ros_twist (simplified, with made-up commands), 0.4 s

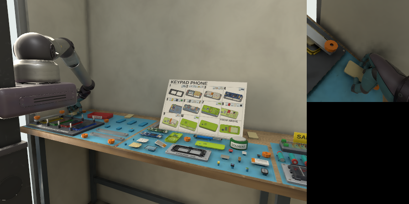R 584 413 810, 0 0 -100, -11 99 0, 23, tips 16 20 107, 17 72 107, 6 44 65, -10 40 58, -21 41 52. Base. Camera -368 -639 1130, 89 43 -17, 44 -90 2

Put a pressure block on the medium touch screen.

twist: {linear: {x: -0.083, y: -0.042, z: 0.156}, angular: {x: 0.00, y: 0.00, z: -0.01}}
gripper: {position: 0.008}
thumb: {thumb_x: 0.000, thumb_y: 0.000, thumb_z: 0.000}
index: {index_x: 0.000, index_y: 0.000, index_z: 0.000}
middle: {middle_x: 0.000, middle_y: 0.003, middle_z: -0.004}
ring: {ring_x: -0.002, ring_y: 0.002, ring_z: -0.002}
little: {little_x: 0.000, little_y: 0.000, little_z: 0.000}
cmd_vel: {linear: {x: 0.000, y: 0.000}, angular: {z: 0.000}}
